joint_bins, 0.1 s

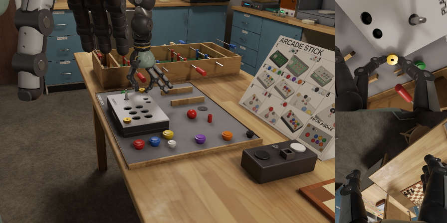R joints -39 139 48 111 -73 32 61, 493 -264 417, 0 0 -100, 0 100 0, 126, tips 0 -75 145, 23 74 147, 0 74 147, -23 74 147. L joints 16 89 -51 111 -57 -13 105, 319 493 77, 0 0 -100, -100 5 0, 19, tips 0 22 145, 23 -100 131, 0 -15 147, -23 -102 129. Torso joints 852. Base. Camera 655 -545 507, -20 88 -44, 97 23 2

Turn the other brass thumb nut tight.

128 128 128 128 128 128 128 255 128 128 128 128 128 128 128 128 128 128 128 128 128 128 128 128 128 128 83 5 128 126 127 128 130 130 128 131 126 128 129 129 128 128 128 128
